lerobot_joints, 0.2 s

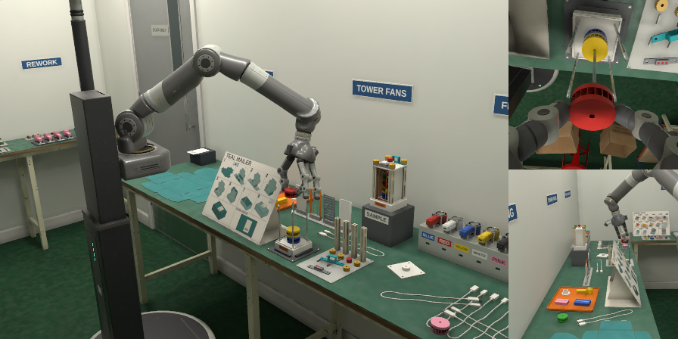R joints 46 48 5 77 -42 81 25, 462 -458 248, -31 -5 -95, 17 -99 0, 43, tips 0 -36 176, 30 95 176, 0 31 178, -30 95 176. Torso joints 865. Base. Camera -557 -1863 881, 50 81 -31, 84 -53 -4
{"j1.pos": 45.5, "j2.pos": 47.8, "j3.pos": 5.1, "j4.pos": 76.9, "j5.pos": -42.4, "j6.pos": 80.9, "j7.pos": 24.6, "grip.pos": 28, "thumb_x.pos": 0.0, "thumb_y.pos": -35.6, "thumb_z.pos": 175.6, "index_x.pos": 30.3, "index_y.pos": 94.8, "index_z.pos": 176.0, "middle_x.pos": 0.0, "middle_y.pos": 31.1, "middle_z.pos": 177.8, "ring_x.pos": -30.3, "ring_y.pos": 94.5, "ring_z.pos": 176.1, "t1.pos": 865.0, "forward.pos": 0.0, "left.pos": 0.0, "turn_left.pos": 0.0}

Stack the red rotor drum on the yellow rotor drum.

{"j1.pos": 45.4, "j2.pos": 49.4, "j3.pos": 4.7, "j4.pos": 76.5, "j5.pos": -41.5, "j6.pos": 79.8, "j7.pos": 26.8, "grip.pos": 19, "thumb_x.pos": 0.0, "thumb_y.pos": -25.4, "thumb_z.pos": 173.5, "index_x.pos": 30.3, "index_y.pos": 95.1, "index_z.pos": 175.9, "middle_x.pos": 0.0, "middle_y.pos": 14.8, "middle_z.pos": 173.5, "ring_x.pos": -30.3, "ring_y.pos": 94.7, "ring_z.pos": 176.0, "t1.pos": 865.1, "forward.pos": -0.1, "left.pos": 0.0, "turn_left.pos": 0.0}
